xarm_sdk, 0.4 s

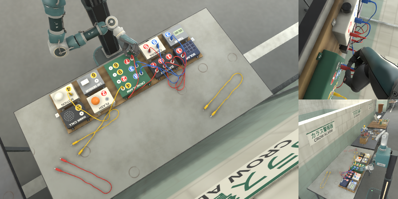R 369 9 65, 77 -44 -46, 50 86 2, 0, tips 17 35 106, 19 55 109, 7 45 63, -10 43 56, -22 42 51. Base. Camera 873 -179 1187, -20 12 -97, 52 86 0
arm.set_servo_cartesian([369.1, 8.8, 65.4, 178.0, 62.4, 148.1])
arm.set_gripper_position(1)
arm.move_thumb(16.5, 34.9, 106.0)
arm.move_index(18.8, 55.3, 108.5)
arm.move_middle(6.6, 44.7, 62.9)
arm.move_ring(-9.8, 42.6, 55.7)
arm.move_little(-22.2, 42.2, 50.7)
base.move(0.0, 0.0, 0.0)

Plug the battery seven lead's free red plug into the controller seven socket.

arm.set_servo_cartesian([368.9, 8.5, 62.2, 178.1, 62.3, 148.2])
arm.set_gripper_position(0)
arm.move_thumb(19.6, 51.6, 96.3)
arm.move_index(22.1, 38.5, 96.9)
arm.move_middle(6.6, 44.3, 63.1)
arm.move_ring(-10.0, 42.1, 56.2)
arm.move_little(-21.9, 42.2, 50.7)
base.move(-0.1, 0.0, 0.0)
